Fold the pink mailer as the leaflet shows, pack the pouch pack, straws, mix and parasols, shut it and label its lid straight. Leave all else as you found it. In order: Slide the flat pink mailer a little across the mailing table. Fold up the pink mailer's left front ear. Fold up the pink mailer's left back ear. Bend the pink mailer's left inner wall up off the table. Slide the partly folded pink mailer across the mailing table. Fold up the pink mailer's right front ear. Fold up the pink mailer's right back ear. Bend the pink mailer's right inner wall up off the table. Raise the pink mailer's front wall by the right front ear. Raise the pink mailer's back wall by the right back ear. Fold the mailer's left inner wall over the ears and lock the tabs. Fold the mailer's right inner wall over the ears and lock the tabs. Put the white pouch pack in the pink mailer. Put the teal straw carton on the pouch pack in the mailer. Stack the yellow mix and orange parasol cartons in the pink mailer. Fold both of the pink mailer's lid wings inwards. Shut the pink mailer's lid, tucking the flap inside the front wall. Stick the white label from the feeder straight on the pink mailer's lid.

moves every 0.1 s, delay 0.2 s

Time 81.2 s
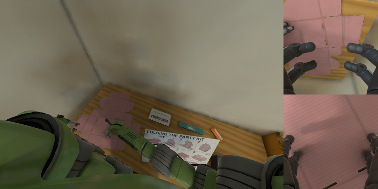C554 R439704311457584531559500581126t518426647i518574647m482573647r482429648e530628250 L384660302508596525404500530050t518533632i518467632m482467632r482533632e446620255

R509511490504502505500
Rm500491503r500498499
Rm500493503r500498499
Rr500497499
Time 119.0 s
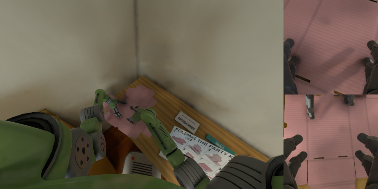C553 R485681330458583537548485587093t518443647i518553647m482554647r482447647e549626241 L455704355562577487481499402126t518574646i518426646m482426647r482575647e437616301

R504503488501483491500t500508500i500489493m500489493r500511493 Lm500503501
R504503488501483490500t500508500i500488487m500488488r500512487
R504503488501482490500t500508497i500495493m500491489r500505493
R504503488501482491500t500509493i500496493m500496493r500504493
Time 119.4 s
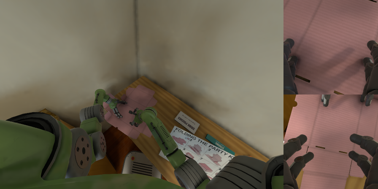C553 R487682324462588528521478595070t518452647i518538640m482539641r482462640e550625240 L455704355562577487481499402126t518574646i518426646m482425646r482575647e437616301

R503503488501483491500t500509490i500498495m500498495r500502495 Lm500504502
R503504488501482491500t500507492m500499497r500503496 Lr500491503
R502505487501482491500t500504494i500499498
R502506487501482491500t500503496
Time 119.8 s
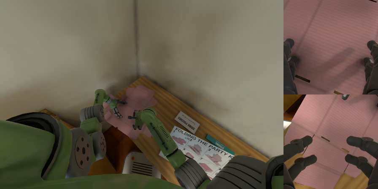C553 R489684319467592521491475596054t518463638i518533632m482533632r482467632e550624240 L455704355562577487481499402126t518574646i518426646m482425647r482575647e437616301

R501507488501482492500t500503498i500498500m500498500r500502500
R501508488501482492500t500502501i500494498m500494498r500506498
R500509487501482493500t500500499i500501500m500501500r500499500
R499510487501482493500t500500498i500502500m500502500r500498500 Lm500505501
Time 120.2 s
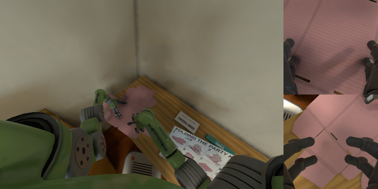C553 R490686313474595515463476590048t518467634i518531632m482531632r482469632e550625240 L455704355562577487481499402126t518574646i518426646m482425647r482574646e437616301

R498511487501481493500t500500497i500503501
R498511487501481493500
R498512487501482494500 Lm500505502r500490503
R498512487501482494500
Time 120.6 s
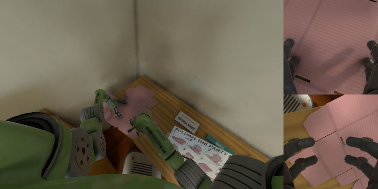C553 R490691306480597511437479575050t518467632i518533632m482533632r482467632e550626239 L455704355562577487481499402126t518574646i518426646m482425646r482575646e437616301

R497512487501481493500
R497512487501482494500
R498508492500489496500 Lm500506502
Lm500506502
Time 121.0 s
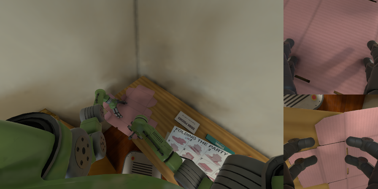C553 R490696300487599508417485554050t518467632i518533632m482533632r482467632e549627239 L455704355562577487481499402126t518574646i518426646m482425646r482575646e437616301

R499500500500499500500 Lm500507503r500490504
hold
Lr500489504
R499502501
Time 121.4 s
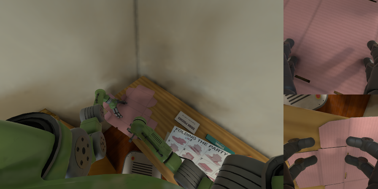C553 R490697299488599508415486550050t518467632i518533632m482533632r482467632e549627239 L455704355562577487481499402126t518574646i518426646m482425646r482575646e437616301

R499514500 Lm500507503
R499527500
R499526500
R499518501
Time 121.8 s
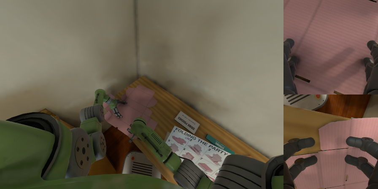C553 R490703299488599507415486551050t518467632i518533632m482533632r482467632e549629240 L455704355562577487481499402126t518574646i518426646m482425646r482575646e437616301

R499514501 Lr500488504
R499512501
R496507502 Lm500508503
R495503503
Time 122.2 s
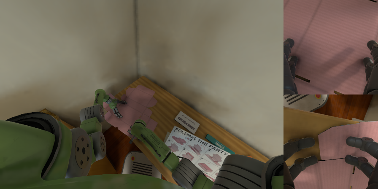C553 R489709300488599508415486551050t518467632i518533632m482533632r482467632e548631241 L455704355562577487481499402126t518574646i518426646m482425647r482575646e437616301

R494501504
R494501504
R495501503
hold
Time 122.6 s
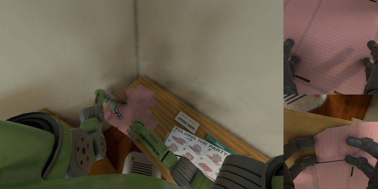C553 R488710301488599507415486551051t518466632i518533632m482533632r482466632e546631242 L455704355562577487481499402126t518574646i518426646m482425647r482575646e437616301

Lr500487504
Rt500503501r500503501
Rt500504501 Lm500509502
R497500502499501500500 Lm500509503r500487505
R496499503t500504500r500503500
R495498503499500499500r500503500 Lm500510503
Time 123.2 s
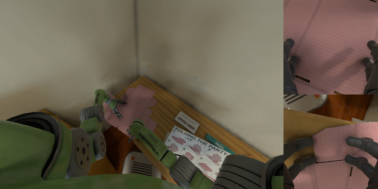C553 R487710301489599507415487551051t518465633i518533632m482533632r482466632e546631243 L455704355562578487481499402126t518574646i518426646m482425646r482574646e437616301

R494497504498500497500t500505499r500504500
R494495504497500494500 Lm500510503
R493493505496501492500t500506498r500505499
R492492505494501490500t500507498 Lm500510504
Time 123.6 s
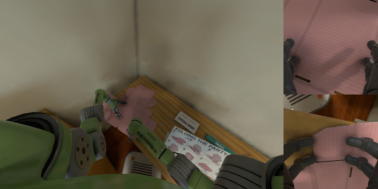C553 R487709301495600503414494551052t518465633i518533632m482533632r482465633e542630246 L455704355562578487480499402126t518574646i518426646m482425646r482575647e437616301

R491490506492500488500r500506498 Lr500486504
R490490507491500486500t500508497
R489490508492500486500
R488489508494500490500t500509496r500508497 Lm500511504
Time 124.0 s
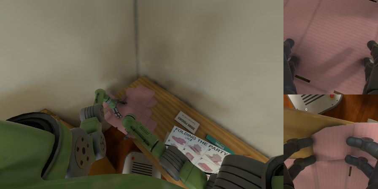C553 R486706302513599492415515551053t518464634i518533632m482533632r482464633e531625256 L454704355562578487480499402126t518574646i518426646m482425646r482574647e437616302

R490488508496500494500t500510496
R498488503t500511496r500509497 Lm500512504
R508490497t500511496r500510497
R513499493504500506500t500508497
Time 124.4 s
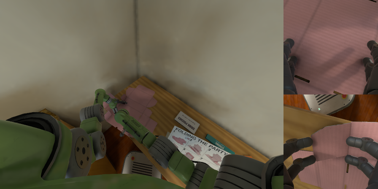C553 R484701303524596486418528549050t519467632i518533632m482533632r482467631e524620262 L455704355562578487480499402126t518574646i518426646m482425646r482574646e437616301

R513508492508500512500t500498501r500498501 Lm500512504
R511514493509500515500t500494502r500495502 Lr500485505
R508516495509500516500t500493503r500494502
R504516498510500516500
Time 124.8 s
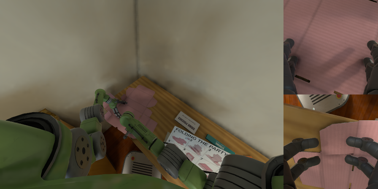C553 R489704300509599494415511551046t519471631i518533632m482533632r482471631e537625251 L455704355562578487480499402126t518574646i518426646m482425646r482575646e437616301

R500514500510500515500 Lm500513505
R495508504507500511500
R491501506504500507500 Lr500484505
R489492506502500504500
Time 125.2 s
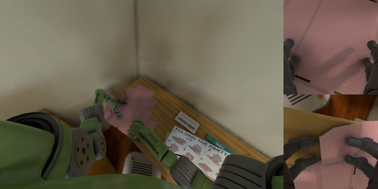C553 R488709300488599507415486551050t519467632i518533632m482533632r482467632e547630242 L454704355562578487480499402126t518574646i518426646m482425647r482575646e437616301

R491486505502500502500
R491482506502500502500
R488480508501500502500 Lm500513504
R483480511501500503500 Lr500484506
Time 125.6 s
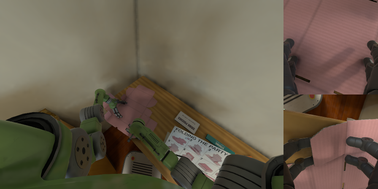C553 R484704303483598510416480550050t519467632i518533632m482533632r482467632e547629242 L455704355562578487480500402126t518574646i518426646m482425647r482575646e437616301

R478482514502500503500
R475486515502500503500r500501500 Lr500483506
R475492515502500504500 Lm500513504
R475497515503500506500t500501499
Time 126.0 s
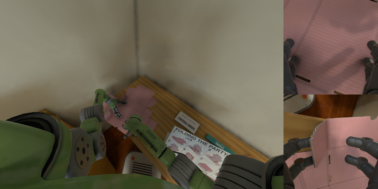C553 R475696308479597513417475550050t519467632i518533632m482533632r482466632e542627246 L455704355562578487480499402126t518574646i518426646m482426647r482575647e437616301

R476502514505500508500
R479507513506500509500
R482512512506500509500 Lr500482505
R487515508504500507500
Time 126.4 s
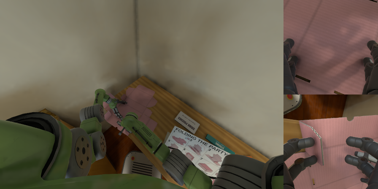C553 R465697314469593519420464548050t519467632i518533632m482533632r482467632e539629249 L455704355562578487480499402126t518574646i518426646m482426647r482575647e437616301

R493517504502500504500
R497515502501500502500 Lm500514504
R501510500 Lr500482505
R506489496499500497500
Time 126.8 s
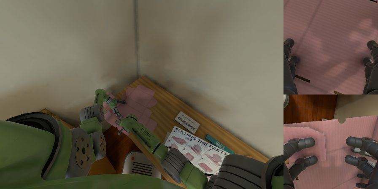C553 R461703317463590522423457546049t519467631i518533632m482533632r482468632e538631250 L455704355562578487480499402126t518574646i518426646m482425646r482575647e437616301

R512467493496500494500
R519458492494500491500r500499500 Lr500481505
R526463493493500489500
R535476500494500490500 Lm500515504
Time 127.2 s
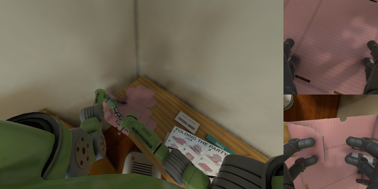C553 R466693314470594518420465548049t519467631i518533632m482533632r482467632e539627249 L455704355562578487480499402126t518574646i518426646m482425646r482575646e437616301

R543491508495500492500t500500501
R546500514496500494500 Lm500515505
R546504518497500495500 Lm500516505
R544507522498500495500
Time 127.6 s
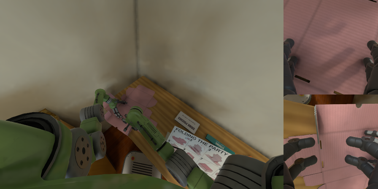C553 R483687317480597511417477550049t519467632i518533632m482533632r482467632e543624249 L455704355562578487480499402126t518574646i518426646m482425646r482575646e437616301

R541509527498500496500
R536511532498500497500 Lr500480506
R532512536 Lm500516506
R531513539500500498500 Lm500517506
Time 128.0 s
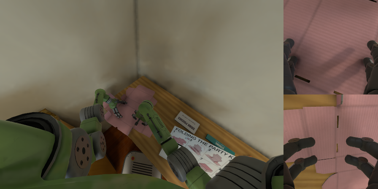C553 R501691328485599508415483551049t519467632i518533632m482533632r482467632e544624254 L455704355562578487480499402126t518574646i518426646m482425646r482575646e437616301

R530515539500500498500
R528519535500500498500
R525523528
R517524516
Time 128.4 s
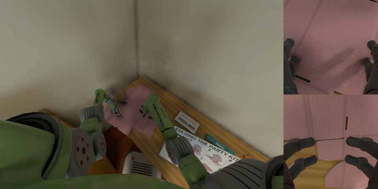C554 R514698344487599506415485551049t519467632i518533632m482533632r482467632e543625267 L455704355562578487480500402126t518574646i518426646m482426647r482575646e437616301

R507523505501501499500 Lr500479506
R501520501
R499516500
R497510501 Lr500478507
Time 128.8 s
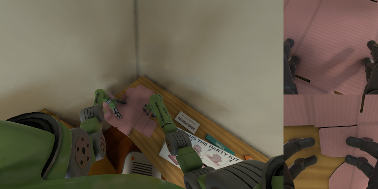C554 R519708348488599507415486551049t519467632i518533632m482533632r482467632e544626272 L454704355562578487480500402126t518574646i518426646m482426647r482575646e437616301

R495504503
R493501504
R493501503
Rt500499500 Lr500478506
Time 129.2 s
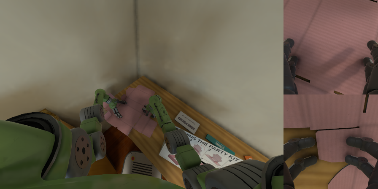C553 R517710349488599507415486551049t519468632i518533632m482533632r482467632e543627273 L454704355562578487480499402126t518574646i518426646m482426647r482575647e437616301

R497501501 Lm500517504
Rt500501500
Rt500502500r500502501
hold
R497501501t500503500 Lm500518505r500477506
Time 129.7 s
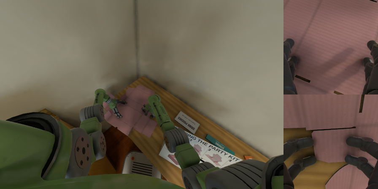C553 R517710350489599507415487551052t519465632i518533632m482533632r482466632e542626274 L454704355561578487480499402126t518574646i518426646m482425646r482575647e437616301

hold
R496502501r500503500
Rt500504500 Lm500518506
Lm500519506r500477505
Rr500504500
Rt499505499
R496500501 Lm500520506
R496499501500501500500t500506499r500505500
R496498502499501498500
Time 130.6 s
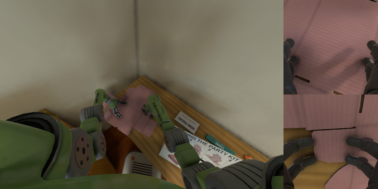C553 R516710350489599507415487551051t518466632i518533632m482533632r482466632e542626275 L454704355561578487480499402126t518574646i518426646m482425646r482574646e437616301

R495496503498500497500 Lm500520506r500477506
R494494503497500495500t500506499
R493492504495500492500 Lm500521506
R492492505493500489500r500505499
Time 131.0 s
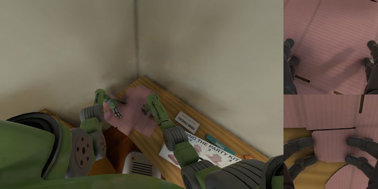C553 R516709350494600503415493552051t518466633i518533632m482533632r482466633e540624277 L454704355561578487480499402126t518574646i518426646m482425646r482574646e437616301

R491491505493501488500t500507498
R490491505492501487500t500508498r500506499e477481531 Lr500476507e501505497
R489491506492500487500t500508497
R487489507494500489500t501509496r500507498
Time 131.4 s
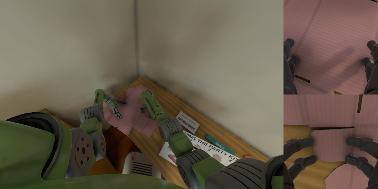C553 R515706351513599492415515551052t518465633i518533632m482533632r482465633e532617288 L454704355561578487481499402126t518574646i518426646m482425646r482574646e437615301

R488487506496501493500 Lm500521507
R496488500t500511496
R506491494500500501500t500511496r500508497
R512500491504500506500 Lm500521506
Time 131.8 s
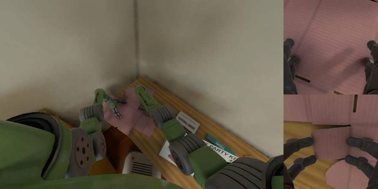C554 R514700352524596485418528550049t519467632i518533632m482533632r482468632e526609296 L454703355562578488481499402126t518574646i518426646m482426647r482574647e437615300

R514508492508500512500t500497501r500498500
R511514492509501515500t500493502r500495501
R508516495509501516500t500493502 Lm500521505
R504516498510500516500t500496501r500497501
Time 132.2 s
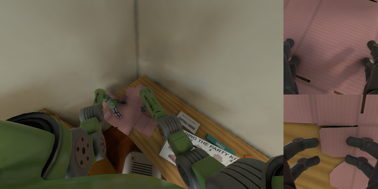C554 R518703349509599495415511552046t519471631i518533632m482533632r482470631e536617283 L454703355562578488481499402126t518574646i518426646m482426647r482574647e437615301

R500514500510500515500
R495508503507500511500
R490501506504500507500
R490492506503500504500 Lr500475506
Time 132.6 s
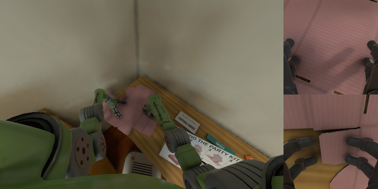C554 R518708349488599507416486552050t519467632i518533632m482533632r482468632e543624273 L454703355562578487481499402126t518574646i518426646m482426647r482574647e437615301

R492486504 Lm500522505
R491482505501500502500
R488480507501500502500
R483480511501500503500 Lm500522506
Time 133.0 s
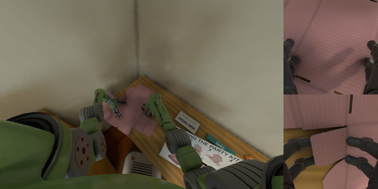C554 R514703351483598510416480551050t519467632i518533632m482533632r482467632e543623273 L454703355562578487481499402126t518574646i518426646m482425646r482574646e437615301

R478482514502500503500
R476486515502500503500
R475492515502500504500 Lm500523506
R475497515504500506500t499501501
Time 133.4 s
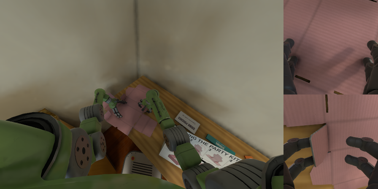C554 R505695357479597513417476551050t519467632i518533632m482533632r482467632e540620277 L454703355562578487481499402126t518574646i518426646m482425646r482574647e437615301

R476502514505500508500e497520503 Lr500475506e500505497
R479507513506500509500e499522501 Le500504498
R482512512506500509500t500501500 Lm500523507
R487515508505500507500 Lm500524507
